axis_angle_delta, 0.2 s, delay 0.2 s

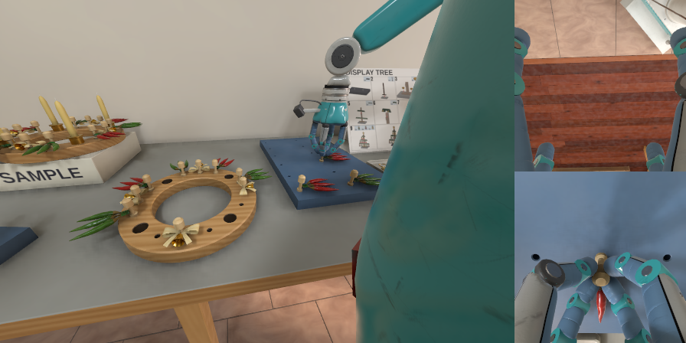R 254 -540 58, -1 1 -100, 5 -100 -1, 10, tips 0 -13 124, 13 0 124, 0 11 124, -11 0 124. L 303 347 339, 0 0 -100, 0 -100 0, 126, tips 0 73 123, 73 0 123, 0 -73 123, -73 0 123. Base. Head -53 29. Camera 132 -72 233, 53 -70 -48, -80 -61 0

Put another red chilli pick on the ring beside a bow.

right position: 0.2 0.2 4.2; rotation: 0.03 0.10 0.99 1.0; gripper: 0.0; thumb: 0.0 1.1 -0.8; index: -1.9 0.0 -1.2; middle: 0.0 -1.9 -1.2; ring: 1.9 0.0 -1.2
left position: 0.0 0.0 0.0
base: 0.0 0.0 0.0
